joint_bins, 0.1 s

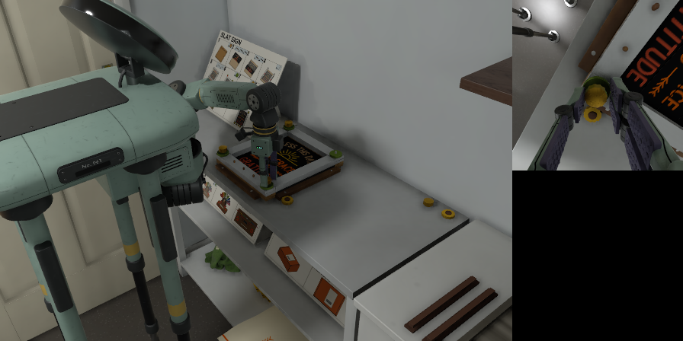R joints -65 99 56 141 57 103 155, 477 -30 67, 0 0 -100, 84 55 0, 31. Torso joints 570. Base. Camera -187 -972 848, 46 70 -55, 81 -58 -5

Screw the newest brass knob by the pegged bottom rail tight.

122 137 131 128 126 119 93 67 128 128 128 128
